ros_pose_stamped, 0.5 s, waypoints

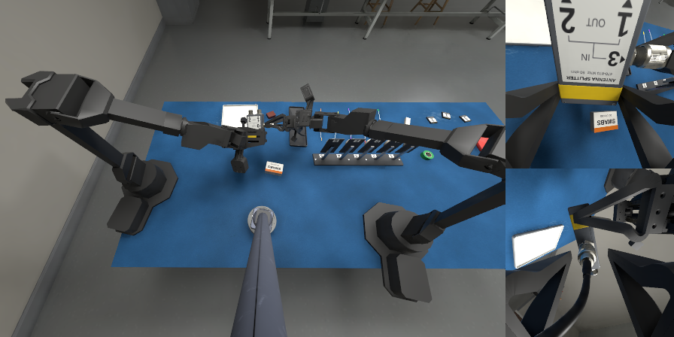R 305 33 185, 8 94 -33, -63 30 72, 44. L 277 78 135, 61 -32 -72, -8 -93 35, 60. Camera -99 12 647, 43 9 -90, 20 -98 0
right_pose: {position: {x: 0.3054, y: 0.0330, z: 0.1854}, orientation: {x: -0.250, y: 0.775, z: 0.535, w: 0.224}}
right_gripper: {position: 0.0440}
left_pose: {position: {x: 0.2767, y: 0.0776, z: 0.1346}, orientation: {x: 0.927, y: 0.022, z: 0.326, w: 0.183}}
left_gripper: {position: 0.0596}

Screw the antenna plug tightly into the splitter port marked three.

right_pose: {position: {x: 0.3055, y: 0.0310, z: 0.1825}, orientation: {x: -0.246, y: 0.779, z: 0.531, w: 0.225}}
right_gripper: {position: 0.0152}
left_gripper: {position: 0.0548}
